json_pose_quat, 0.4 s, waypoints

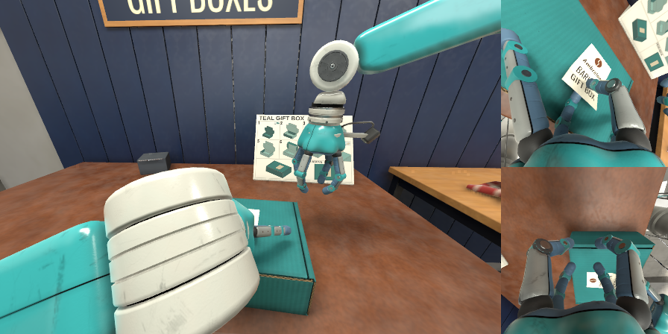R 491 -136 163, 2 1 -100, -61 79 -1, 45, tips 0 -29 123, 29 0 123, 0 30 123, -29 0 123. L 404 32 116, 76 -2 -65, 65 -2 76, 13, tips 0 12 123, 95 0 110, 0 -14 124, -94 0 111. Base. Head 0 22. Camera 169 0 330, 93 0 -37, 0 -100 0
{"right": {"position": [0.491, -0.136, 0.163], "rotation": [0.010, -0.324, 0.946, 0.000], "gripper": 0.045, "thumb": [0.000, -0.029, 0.123], "index": [0.029, 0.000, 0.123], "middle": [0.000, 0.030, 0.123], "ring": [-0.029, 0.000, 0.123]}, "left": {"position": [0.404, 0.032, 0.116], "rotation": [0.302, 0.650, 0.634, 0.292], "gripper": 0.013, "thumb": [0.000, 0.012, 0.123], "index": [0.095, 0.000, 0.110], "middle": [0.000, -0.014, 0.124], "ring": [-0.094, 0.000, 0.111]}, "base": [0.000, 0.000, 0.000], "head": [0.001, 0.383]}

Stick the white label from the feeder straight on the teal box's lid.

{"right": {"position": [0.492, -0.121, 0.163], "rotation": [0.009, -0.370, 0.929, 0.001], "gripper": 0.015, "thumb": [0.000, -0.013, 0.123], "index": [0.013, 0.000, 0.123], "middle": [0.000, 0.013, 0.124], "ring": [-0.014, 0.000, 0.124]}, "left": {"index": [0.097, 0.000, 0.108], "ring": [-0.097, 0.000, 0.108]}}
